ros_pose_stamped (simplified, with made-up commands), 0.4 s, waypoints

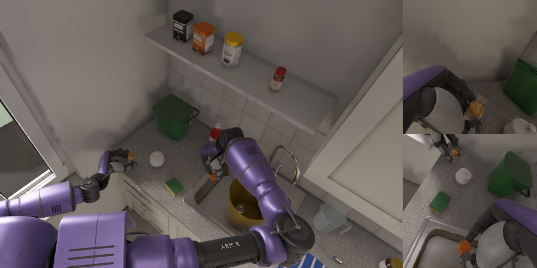R 564 -737 1097, -31 -20 -93, 82 45 -36, 15, tips 22 55 217, 27 113 219, 12 79 110, -18 75 98, -39 73 89. L 771 -287 955, 41 -73 -55, -87 -49 0, 34, tips 26 -51 217, 41 -112 219, 10 -112 218, -17 -75 98, -39 -73 89. Camera -101 -496 2292, 61 -14 -78, -11 -99 8
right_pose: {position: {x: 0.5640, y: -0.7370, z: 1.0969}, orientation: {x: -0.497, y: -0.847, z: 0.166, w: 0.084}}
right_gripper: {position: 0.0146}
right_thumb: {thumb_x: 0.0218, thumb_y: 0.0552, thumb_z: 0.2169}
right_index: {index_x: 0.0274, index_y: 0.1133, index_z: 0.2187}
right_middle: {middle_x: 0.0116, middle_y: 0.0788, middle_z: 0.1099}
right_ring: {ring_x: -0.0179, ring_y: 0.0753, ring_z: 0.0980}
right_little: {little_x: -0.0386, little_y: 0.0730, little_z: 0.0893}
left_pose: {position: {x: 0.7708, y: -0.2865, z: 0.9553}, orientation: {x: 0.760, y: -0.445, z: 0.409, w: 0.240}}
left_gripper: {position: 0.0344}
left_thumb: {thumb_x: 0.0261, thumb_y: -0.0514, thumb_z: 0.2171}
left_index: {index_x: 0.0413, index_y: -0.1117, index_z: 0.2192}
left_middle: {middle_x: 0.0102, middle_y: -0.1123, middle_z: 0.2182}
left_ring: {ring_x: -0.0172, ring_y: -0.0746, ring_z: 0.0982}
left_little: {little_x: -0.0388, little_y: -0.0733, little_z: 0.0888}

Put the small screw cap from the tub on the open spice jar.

right_pose: {position: {x: 0.6098, y: -0.6448, z: 1.0993}, orientation: {x: -0.460, y: -0.872, z: 0.140, w: 0.089}}
right_gripper: {position: 0.0000}
right_thumb: {thumb_x: 0.0238, thumb_y: 0.0622, thumb_z: 0.2159}
right_index: {index_x: 0.0279, index_y: 0.1068, index_z: 0.2177}
right_middle: {middle_x: 0.0116, middle_y: 0.0789, middle_z: 0.1098}
right_ring: {ring_x: -0.0183, ring_y: 0.0759, ring_z: 0.0976}
right_little: {little_x: -0.0374, little_y: 0.0726, little_z: 0.0895}
left_pose: {position: {x: 0.7711, y: -0.2869, z: 0.9553}, orientation: {x: 0.759, y: -0.446, z: 0.409, w: 0.240}}
left_gripper: {position: 0.0198}
left_thumb: {thumb_x: 0.0298, thumb_y: -0.0855, thumb_z: 0.2061}
left_index: {index_x: 0.0390, index_y: -0.0933, index_z: 0.2137}
left_middle: {middle_x: 0.0097, middle_y: -0.0985, middle_z: 0.2125}
left_ring: {ring_x: -0.0174, ring_y: -0.0750, ring_z: 0.0980}
left_little: {little_x: -0.0380, little_y: -0.0730, little_z: 0.0887}
